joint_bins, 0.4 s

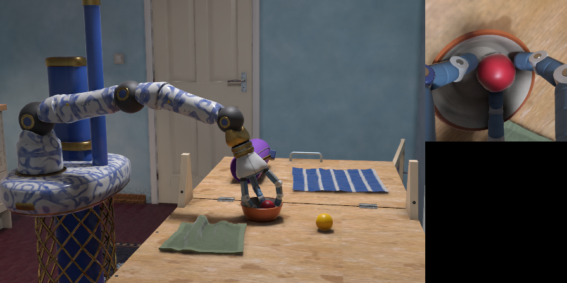R joints -87 71 -19 36 21 50 53, 180 743 38, 7 40 -91, 93 31 21, 45, tips 0 -30 146, 27 15 147, -27 15 147. Torso joints 526. Camera 1616 922 484, -96 -22 -18, -22 98 -2

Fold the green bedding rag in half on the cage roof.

128 105 130 150 127 132 120 82 128 128 128 128 128 128 128 128 128 128
